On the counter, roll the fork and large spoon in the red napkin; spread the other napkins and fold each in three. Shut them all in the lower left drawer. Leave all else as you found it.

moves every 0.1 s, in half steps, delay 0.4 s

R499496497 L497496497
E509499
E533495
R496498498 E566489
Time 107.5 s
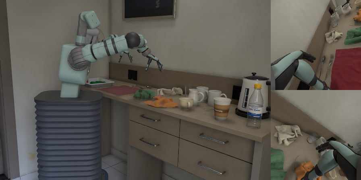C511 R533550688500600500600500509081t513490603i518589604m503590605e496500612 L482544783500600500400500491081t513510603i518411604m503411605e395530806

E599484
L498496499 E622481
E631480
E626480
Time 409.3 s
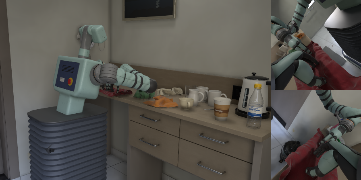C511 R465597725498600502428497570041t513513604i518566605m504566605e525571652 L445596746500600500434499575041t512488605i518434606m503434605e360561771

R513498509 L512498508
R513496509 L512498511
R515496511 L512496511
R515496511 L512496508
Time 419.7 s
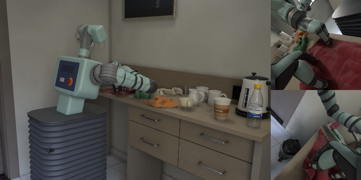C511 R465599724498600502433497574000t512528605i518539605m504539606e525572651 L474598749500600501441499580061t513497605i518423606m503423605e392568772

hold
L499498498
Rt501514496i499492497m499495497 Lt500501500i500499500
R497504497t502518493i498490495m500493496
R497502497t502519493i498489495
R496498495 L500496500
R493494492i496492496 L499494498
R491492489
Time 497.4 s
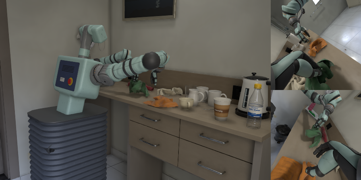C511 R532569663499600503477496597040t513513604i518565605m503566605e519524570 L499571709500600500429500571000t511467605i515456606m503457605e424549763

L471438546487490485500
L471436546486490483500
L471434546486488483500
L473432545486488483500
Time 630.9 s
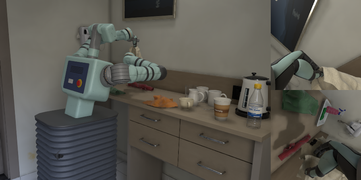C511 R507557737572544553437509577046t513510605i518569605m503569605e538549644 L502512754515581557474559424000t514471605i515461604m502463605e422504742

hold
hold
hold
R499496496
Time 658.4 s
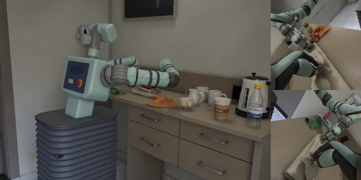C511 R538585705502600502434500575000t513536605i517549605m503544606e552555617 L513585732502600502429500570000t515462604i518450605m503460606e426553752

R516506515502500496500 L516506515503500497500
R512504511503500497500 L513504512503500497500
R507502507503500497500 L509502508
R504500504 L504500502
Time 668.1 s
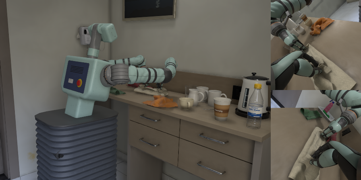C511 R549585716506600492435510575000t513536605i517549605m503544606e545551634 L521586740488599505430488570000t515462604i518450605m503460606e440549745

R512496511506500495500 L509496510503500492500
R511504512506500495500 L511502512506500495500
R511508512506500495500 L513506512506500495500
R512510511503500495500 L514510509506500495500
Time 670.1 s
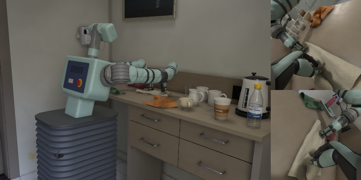C511 R557595724515599499434510575000t513536605i517549605m503544606e540554641 L528596746498599513429490570000t515462604i518450605m503460606e444553742

hold
L497496497
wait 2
L497498497497500500500
R496500496500500503500
R496504496499500508500 L495502497494500500500
R498506494502500511500 L495506497490500498500
R498506494502502511500 L495506497489500496500
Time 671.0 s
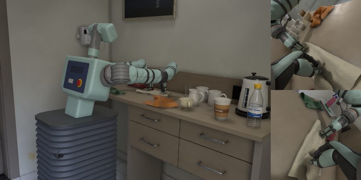C511 R557595724515599499434510575000t513536605i517549605m503544606e540554641 L528596746498599512429490570000t515462604i518450605m503460606e444553742

R495506494501502513500 L495504497490500498500
R493504495499500511500 L493504498492500499500
R490504495499500508500 L492504499493500498500
R485500498501500504500 L486502505496500498500
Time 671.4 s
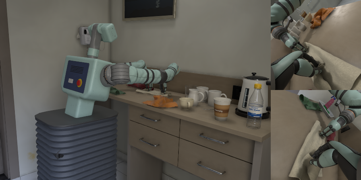C511 R557596723509600500434506575000t513536605i517549605m503544606e539554642 L528597746498600508429494570000t515462604i518450605m503460606e444555742

R477498501 L483498507
R476498503 L481498509
R476498503 L481498512
R477498501 L481498512
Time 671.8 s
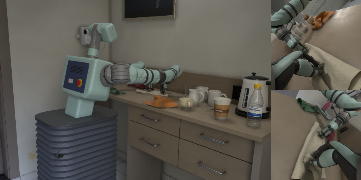C511 R556598723501600500434501575000t513536605i517549605m503544606e537555644 L527598746500600501429499571000t515462604i518450605m503460606e443557742

R477498501 L480498510
R476498503 L481498509
R479498503 L484498509
R484498500 L487498506
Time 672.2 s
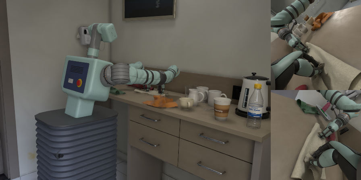C511 R551598725501600500434500575000t513536605i517549605m503544606e538557642 L523598749500600500429500571000t515462604i518450605m503460606e439558744

R489498499 L490498504
R493498498
hold
hold
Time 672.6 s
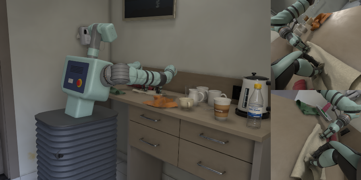C511 R547598726501600500434500575000t513536605i517549605m503544606e538558642 L520598751500600500429500571000t515462604i518450605m503460606e436558746

R496498498
R493498498 L494498500
R489498496501502499500 L490498501
R483498496 L487498501
R478498496501502499500e508502491 L483498502
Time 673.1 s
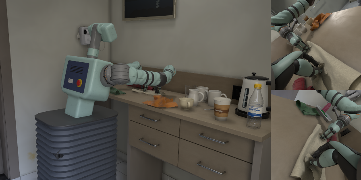C511 R546598726500600500434500575000t513536605i517549605m503544606e538558642 L519598752500600500429500571000t515462604i518450605m503460606e436558746

R475498496503502497500 L480498502
R473498497503502497500 L479498503
R473498497503502497500 L478498506
R470498500 L478498506
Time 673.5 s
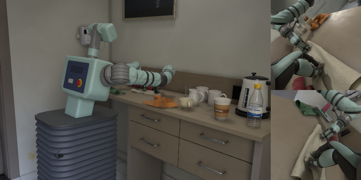C511 R544598726501600501435500576000t513536605i517549605m503544606e539559640 L518598752500600500429500571000t515462604i518450605m503460606e434558747

R470498502501502499500 L475498508
R470498511503502497500 L474498515
R468498518504502499500 L472498522500502500500
R467498524506502500500 L470498527
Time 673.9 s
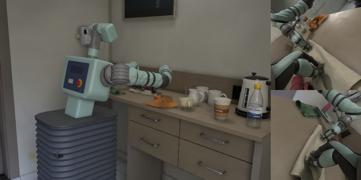C511 R537598726504600503436500577000t513536605i517549605m503544606e542560636 L513598753500600500429500571000t515462604i518450605m503460606e428559750

R469498528507500499500 L469498528500502500500
R469498528507500499500 L468498531
R469498528506502498500 L468498531500502500500
R467498529506502498500 L470498529
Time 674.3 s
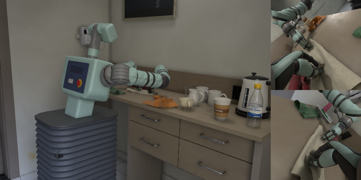C511 R532598728505600505437499578000t513536605i517549605m503544606e541561638 L508598757500600500430500571000t515462604i518450605m503460606e425559751

R469498528506502500500 L470498529e494492502
R467498526506502500500 L468498531501502501500e494490502
R467498526507500499500 L469498528
R469498528507500499500 L469498528500502500500
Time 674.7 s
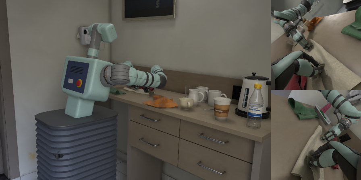C511 R525598735506599509438497578000t513536605i517549605m503544606e537561642 L501598764500600500431500572000t515462604i518450605m503460606e421559752

R469498528507502499500 L470498529500502500500
R469498528507502499500 L470498529
R469498528506502498500 L470498529500502500500
R467498526506502498500 L470498529
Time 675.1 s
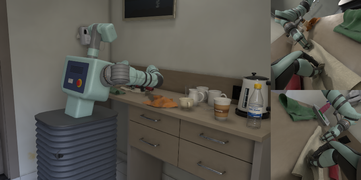C511 R517598743506599514438493578000t513536605i517549605m503544606e532562648 L494598772500600500432500573000t515462604i518450605m503460606e417557754

R469498528506500500500 L469498528501502501500
R470498527506500500500 L469498528501502501500
R470498524507502499500 L471498528
R475500520 L476498521500502500500
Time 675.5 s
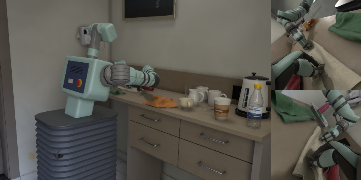C511 R511598749508598517439491579000t513536605i517549605m503544606e527561652 L488598778501600500433501574000t515462604i518450605m503460606e416557754

R481498514504500499500 L481498514
R487498509 L487498509
R493498507 L494498505
L497498500
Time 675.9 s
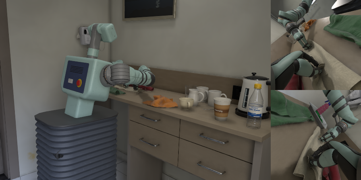C511 R503598757508597522440488579000t513536605i517549605m503544606e520561658 L481598786500600500434501575000t515462604i518450605m503460606e416556754

hold
hold
hold
Lt499486494i499510496
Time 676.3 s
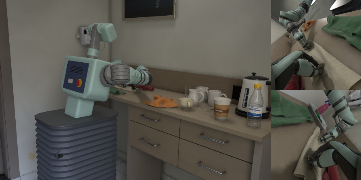C511 R501598759509597523440487579000t513536605i517549605m503544606e517560659 L478598788500600500434501575000t515462604i518450605m503460606e416555754

R500498494t501507497i500497499m501500499 L499498496t498495497i500504498m501498499
Rt500490500i500508500m501512500 L497498497t498512501i500492500m500489500
Rt500478500i501516500m501518499 Lt497524500i500485500m501476500
R500498494t499475500i500517500m501517499 Lt497527500i500484500m501476500
Rt500476499i500511500m500514499 Lt498525499i500485500m501480499
Rt501481499 Lt499518498i500494500m501486498
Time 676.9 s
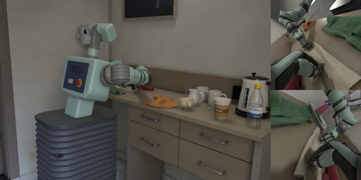C511 R501598759509597523440487579000t513536604i517549605m503545606e517560659 L478598789500600500434500575000t515462604i517450605m503459605e416555754

Rt501484499m500504500 Lt499512498i500499500m500492499
Lt500503500i500501500m500498501
R503500495t501493500i500499500 L497496497t501490501i500504500m500504501
R505500493t502506501i500495500m500498500 L496496498t501482500i500507499m500507500
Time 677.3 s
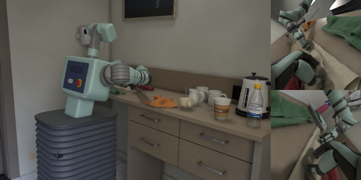C511 R501598759509597523440487579033t512518604i518565605m504562605e518560659 L478599789500600500434500575037t513485604i518435605m504436605e416555754

R505500490t502514500i500492499m500496499 L496496498t501479498i500509499m500507499
R505500490t502517500i500491499m500495499 L496496498t501485498
R503500492t502514499m500496499 L494496500i500505500m500504500
R502500493t501507500i500496500m500496500 L494496500t500498500i500502500m500503500
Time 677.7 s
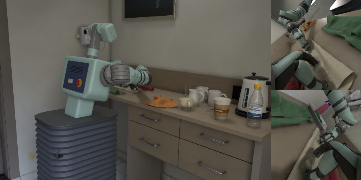C511 R501598759509597523440487579046t511507603i517565605m504566605e518560659 L478599789500600500434500575045t513490604i518434605m504431605e416555754

R501498492t500501500m500496500 L495496497t500502501
R502496490t500498501 L495496497t499503502m500502501
Rm500497501 L494496500t499504502i500499501
R502498493t500497501 L496496498
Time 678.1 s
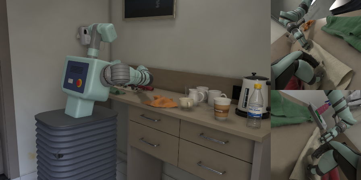C511 R502598758509597523440487579023t513524603i517556604m504561604e519561658 L477599790500600500434500575021t514473602i517442604m504438604e416555754

R503498492 L495496497m500501500
R502498490i500500501m500499500 L495496497i500501500m499502500
Rt500497501 L495498497
R500498494
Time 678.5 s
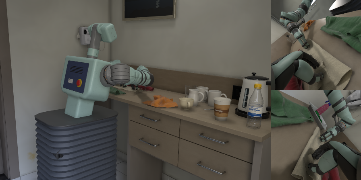C511 R502598757509597523440487579020t513524603i517555604m504557605e520561657 L476598790500600500434500575023t513477604i517442605m504440605e416555754

Rm500499500
R502498496i500499500 L499496496
Rt501498501m500499500
hold
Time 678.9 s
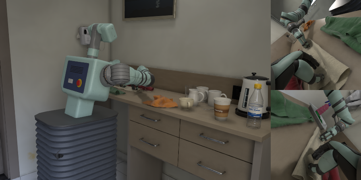C511 R503598756509597523440487579020t512524603i517555605m504556605e521562656 L475598791500600500434500575023t512477604i517442605m503441605e415555754

Rm500499500
hold
Ri500499500m500499500 L500496494
Rt500498500
L500498494
Rm500499500
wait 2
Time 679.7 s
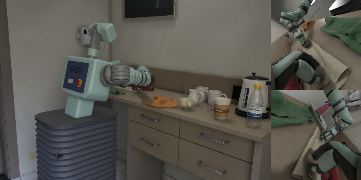C511 R503598756509597523440487579017t512524604i517554605m504554605e521562656 L475598790500600500434500575023t512477604i517442605m503442605e415555754

R499494496 L499492496
R500488494e503490497 L498486494
R499480493 L496480496
R499474490 L495476497t500504500i500498500m500498500
R501470489t500496501i500507500m500507500 L496472493t500510500i500492500m500493500
R502468485t500490501i500512500m500510500 L498470489m500493500
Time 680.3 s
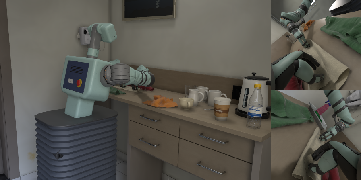C511 R503598756509597523440487579018t512523604i517553605m504553605e521562656 L475598790500600500434500575023t512477604i517442605m503442605e415555754

R504464475494500500500m500510500 L501466480
R511460467489498502500m500507500 L506460473500498500500
R514456461486496502500 L506456471500496500500
R515456460487496501500 L508456469
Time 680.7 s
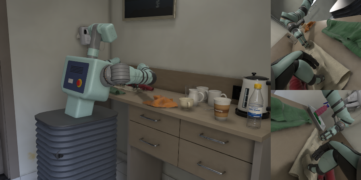C511 R503593755509597523440487579023t512521604i517556605m504556605e524559655 L475593790500600500434500575032t512483604i517438605m503438605e414553755

R514456458487496501500 L509456468500498500500
R514458461487498501500 L509458468
R510466469489498502500 L506466473500498500500
R507474478492498499500 L503476482
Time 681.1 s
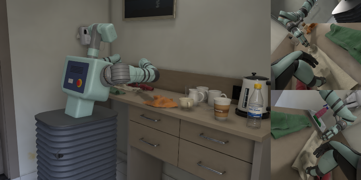C511 R506583747508599514438494578040t512513605i517565605m504565605e530552652 L476584784500600500433500574040t512487604i517434605m503435605e409550756

R502486487 L502486490
hold
R500498494499500501500
hold
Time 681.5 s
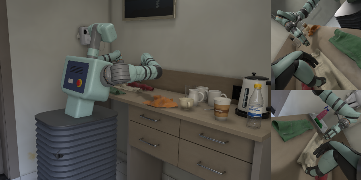C511 R508577740507600507437499578040t512513605i517565605m504565605e532548650 L478577780500600501432499573040t512487604i517434605m503435605e407548756

R500496497
hold
hold
hold
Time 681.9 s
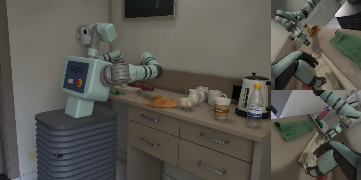C511 R508576740507600505437500577040t512513605i517565605m504565605e533547650 L478577779500600500432500573040t512487604i517434605m503435605e407547756

hold
hold
R502498496
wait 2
R499496496
hold
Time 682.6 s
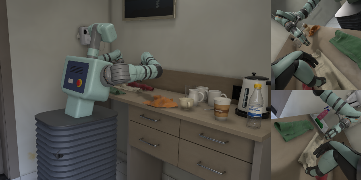C511 R509576740507600505437500577040t512513605i517565605m504565605e532547650 L478577779500600500432500573040t512487604i517434605m503435605e407547756

R502496493 L499496493
R504494489 L502496487
R510494481501500501500 L507496478
R518492468 L512496465
R525488456500500503500 L517496450
R532486445500500503500 L522496435
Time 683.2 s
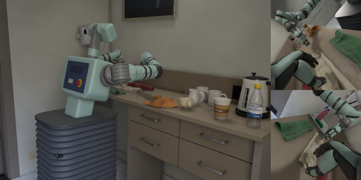C511 R509576739507600505437500577040t512513605i517565605m504565605e533547649 L478577778500600500432500573040t512487604i517434605m503435605e406547756

R536486438501500504500 L526496426
R542484433500500506500 L526496421499502499500
R542484430500498506500 L529496418
R542484430 L529496418
